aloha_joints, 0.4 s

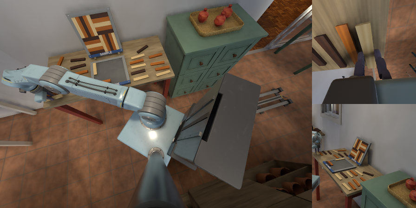R joints -15 74 5 37 -28 82 127, 750 201 40, 0 0 -100, -74 68 0, 22. Torso joints 484. Camera -33 135 685, 17 -32 -93, -88 -48 0
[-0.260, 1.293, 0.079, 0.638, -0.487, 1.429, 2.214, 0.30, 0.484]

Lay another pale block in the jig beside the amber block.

[-0.205, 1.189, 0.131, 0.826, -0.492, 1.344, 2.239, 0.00, 0.484]
